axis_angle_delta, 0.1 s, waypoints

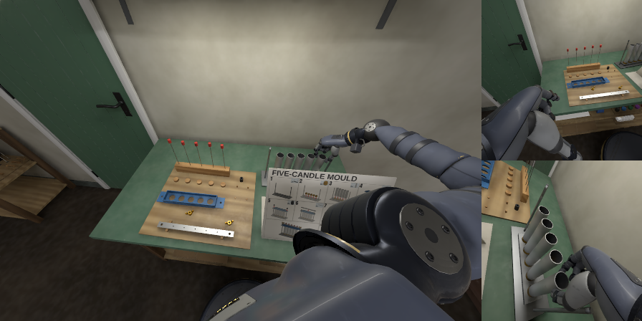R 317 -628 175, 0 0 -100, 98 21 0, 16, tips 15 25 124, 16 67 125, 7 44 71, -10 40 63, -21 39 57. L 401 341 332, -25 -43 -87, -87 50 0, 72, tips 15 12 123, 16 -105 124, 6 -43 74, -10 -40 66, -22 -39 60. Base. Head -35 47. Camera 116 -46 691, 56 -39 -73, -57 -82 0

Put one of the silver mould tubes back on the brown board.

right position: 0.0 0.0 0.3; gripper: 0.1; thumb: 0.2 2.1 -0.6; index: 0.2 -1.9 -0.6; middle: 0.0 0.0 -0.4; ring: 0.0 0.0 -0.4; little: 0.0 0.1 -0.2
left position: 0.0 0.1 0.0; rotation: 0.59 -0.09 0.80 0.5; gripper: 7.1; thumb: 0.0 0.0 0.0; index: 0.0 0.0 0.0; middle: 0.0 0.0 0.0; ring: 0.0 0.0 0.0; little: 0.0 0.0 0.0
base: 0.0 0.0 -0.1
head: 0.6 0.0
